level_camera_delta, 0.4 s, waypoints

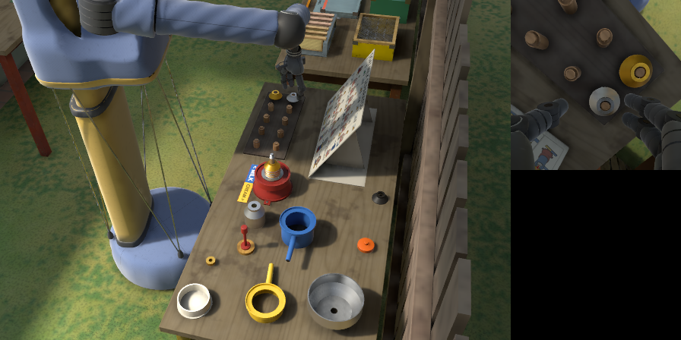R 109 1434 1920, 0 100 -1, -42 1 91, 81, tips 0 -52 176, 15 51 178, -15 51 178. Base. Camera 1507, -3 71 71, 100 4 0

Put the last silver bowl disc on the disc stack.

R501512518500501499501t500500500i500500500m500500500 B500500500
